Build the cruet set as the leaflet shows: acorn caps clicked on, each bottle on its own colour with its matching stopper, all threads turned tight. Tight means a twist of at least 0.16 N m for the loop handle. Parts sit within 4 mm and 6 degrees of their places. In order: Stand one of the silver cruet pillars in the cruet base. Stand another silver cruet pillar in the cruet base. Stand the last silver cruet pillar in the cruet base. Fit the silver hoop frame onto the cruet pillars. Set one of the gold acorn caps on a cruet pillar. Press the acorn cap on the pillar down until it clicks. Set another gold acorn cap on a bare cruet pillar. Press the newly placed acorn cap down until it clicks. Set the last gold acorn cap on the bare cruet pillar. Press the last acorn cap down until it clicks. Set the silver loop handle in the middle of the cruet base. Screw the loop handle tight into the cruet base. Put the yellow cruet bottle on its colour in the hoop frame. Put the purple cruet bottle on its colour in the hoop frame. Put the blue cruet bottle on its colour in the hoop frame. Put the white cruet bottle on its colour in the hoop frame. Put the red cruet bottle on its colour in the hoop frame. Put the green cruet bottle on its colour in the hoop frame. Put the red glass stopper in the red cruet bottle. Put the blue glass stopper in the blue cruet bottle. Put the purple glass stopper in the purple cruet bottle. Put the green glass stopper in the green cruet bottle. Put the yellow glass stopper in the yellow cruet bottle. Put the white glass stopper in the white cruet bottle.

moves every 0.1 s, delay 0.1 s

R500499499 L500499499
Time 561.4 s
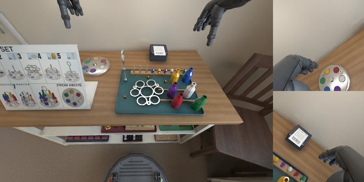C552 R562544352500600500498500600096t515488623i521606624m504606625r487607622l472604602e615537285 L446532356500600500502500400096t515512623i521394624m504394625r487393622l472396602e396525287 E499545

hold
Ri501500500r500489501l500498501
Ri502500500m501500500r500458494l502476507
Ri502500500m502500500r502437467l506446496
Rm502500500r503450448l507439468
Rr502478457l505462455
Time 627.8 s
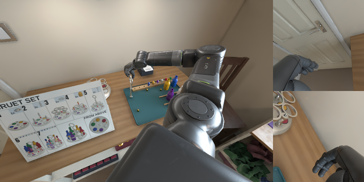C547 R497621400509598516424496565024t515527624i524566625m507567625r490540566l479539559e582553341 L356535269500600500581500442096t515512623i521394624m504394625r487393622l472396602e385542199 E446546

R551499490503491496500e537502466
R551499490503491497500e534500464
R552499490502492497500
R552500490502492497500
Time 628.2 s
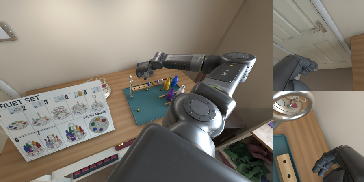C547 R519621396511597522417497555026t515526625i524567626m507567625r490540566l479539560e596553327 L356535269500600500581500442096t515512623i521394624m504394625r487393622l472396602e385541199 E446546

R552500490502493497500
R551501491503493497500e520497465
R547510492502495497500e515502471
R539523493e510507479
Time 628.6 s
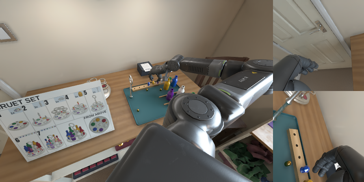C547 R541622393513596526411499546026t515526625i524567626m507567625r490540566l479539560e604552312 L356535269500600500581500442096t515512623i521394624m504394625r487393622l472396602e385541199 E446546

R527531495500499499500
R513533497
R503525499
hold
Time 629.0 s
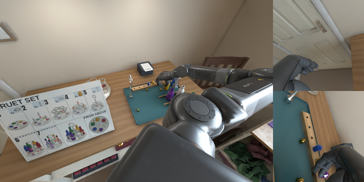C547 R551635391513596527411500545026t515526625i524567626m507567625r490540566l479539560e605555311 L356535269500600500581500442096t515512623i521394624m504394625r487393622l472396602e385541199 E446546

R499501499
hold
hold
hold
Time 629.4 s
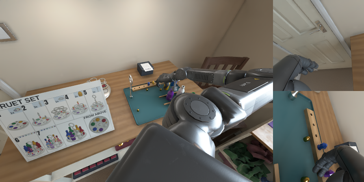C547 R551636391513595527411500545026t515526625i524567626m507567625r490540566l479539560e605555312 L356535269500600500581500442096t515512623i521394624m504394625r487393622l472396602e385541199 E446546

R499499500
R498499500
R498499500
hold
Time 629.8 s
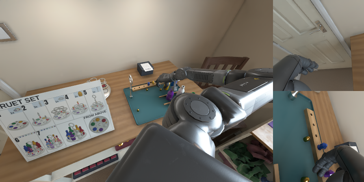C547 R551636391513595527411500545026t515526625i524567626m507567625r490540566l479539560e604555312 L356535269500600500581500442096t515512623i521394624m504394625r487393622l472396602e385541199 E446546

hold
R499507500500499500500
R499515500
R499517500
R499515500
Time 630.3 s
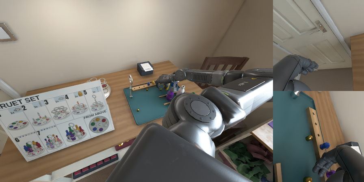C547 R551640392513596527410500544026t515526625i524567626m507567625r490540566l479539560e604556313 L356535269500600500581500442096t515512623i521394624m504394625r487393622l472396602e385541199 E446546

R499509499
hold
hold
hold
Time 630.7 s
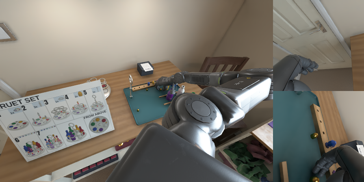C547 R551644392513595527410500544025t515526625i523566626m507567625r490540566l479539560e603557315 L356535269500600500581500442096t515512623i521394624m504394625r487393622l472396602e385541199 E446546

Ri501501500
hold
Rt500506500i500495500m500495500
hold
Rt500506500i500494500m500494500
Rt500505500i500493500m500494500
R500500500t500505500i500493500m500494500
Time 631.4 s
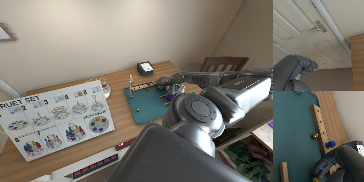C547 R551644391513595527410500544014t515532625i524563626m507561626r490540566l479539560e603557315 L356535269500600500581500442096t515512623i521394624m504394625r487393622l472396602e385541199 E446546

Rt500505500i500492499m500494500
Rt500501500i500491499m500499500
Rt500503499i500496499m500497499
Rt500508497m499495497r500500499l500500499
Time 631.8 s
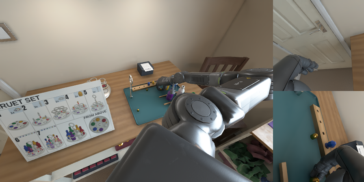C547 R551644392513595527410500544008t515534625i524556626m507558626r490540566l479539560e603557315 L356535269500600500581500442096t515512623i521394624m504394625r487393622l472396602e385541200 E446546

Rt501513496i498496498m499493497r500500497l500500497
Rt501514496i498495498m499493497
Rt501513496i498494498r500500497l501500497
R500499499r500500497l501501497
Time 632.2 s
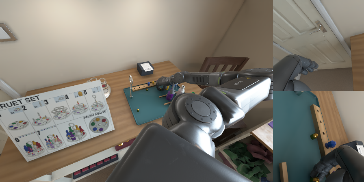C547 R551644392513596527410500544006t515536625i524556626m506558626r490540564l479539557e603557315 L356535269500600500581500442096t515512623i521394624m504394625r487393622l472396602e385541200 E446546

R500497499r500500497
R500487500t501510497i499495498r500500497l500500498
R499470500t500508497m500494497r500500497l500500498
R494457500i499496498l500500498e506491488
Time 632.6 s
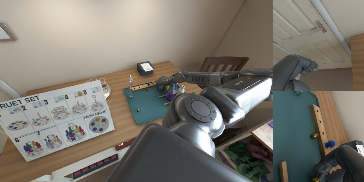C547 R551641391513596526410500544006t515536625i524556626m506558626r491540560l479539554e604555313 L356535269500600500581500442096t515512623i521394624m504394625r487393622l472396602e385541199 E446546

R486451499500499500500t500509497r500501498l500501498
R475454501500498500500t500510497m500495498
R462464502500497500500l500501499
R451476504500496500500r499501499l500501499
